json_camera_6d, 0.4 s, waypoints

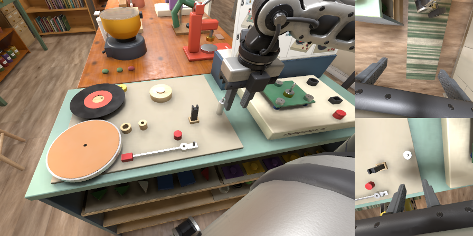R 150 -37 412, 0 63 78, 98 -15 12, 35. L -430 160 99, 0 67 74, 3 74 -67, 110. Base. Head -32 48. Camera 391, 0 -67 -74
{"right": {"position": [0.150, -0.037, 0.412], "rotation": [-0.192, -0.765, 0.615, 0.981, -0.147, 0.124], "gripper": 0.035}, "left": {"position": [-0.430, 0.160, 0.099], "rotation": [0.999, -0.023, 0.024, 0.034, 0.742, -0.669], "gripper": 0.110}, "base": [0.000, 0.000, 0.000], "head": [-0.558, 0.836]}

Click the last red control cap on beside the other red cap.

{"right": {"position": [0.021, 0.003, 0.412], "rotation": [-0.192, -0.736, 0.650, 0.981, -0.143, 0.129], "gripper": 0.035}, "left": {"position": [-0.430, 0.160, 0.099], "rotation": [0.999, -0.024, 0.024, 0.034, 0.742, -0.669], "gripper": 0.110}, "base": [0.000, 0.000, 0.000], "head": [-0.555, 0.836]}
